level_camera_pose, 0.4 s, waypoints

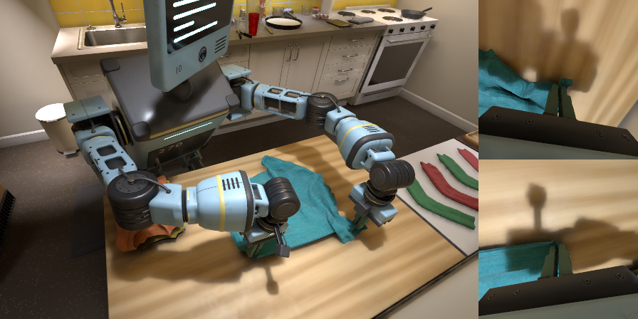R 60 618 304, -24 96 -12, -85 -26 -45, 4. L 381 609 392, 0 100 0, 43 0 -90, 4. Base. Camera 648, 3 68 73, 100 -4 0
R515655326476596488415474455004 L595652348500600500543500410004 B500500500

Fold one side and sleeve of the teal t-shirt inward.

R512655324476596488415473455033 L593653344501600500538500408000
